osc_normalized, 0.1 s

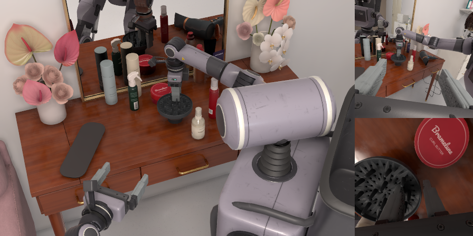R 539 -503 76, -1 0 -100, 31 -95 0, 34. L 397 103 325, 5 -100 -7, -100 -5 -2, 94. Camera -62 767 1242, 31 -67 -68, -91 -41 -1

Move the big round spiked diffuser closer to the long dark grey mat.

[0.001, 0.006, -0.010, 0.000, 0.000, 0.000, 0.27, 0.000, 0.000, 0.000, 0.000, 0.000, 0.000, -1.00]
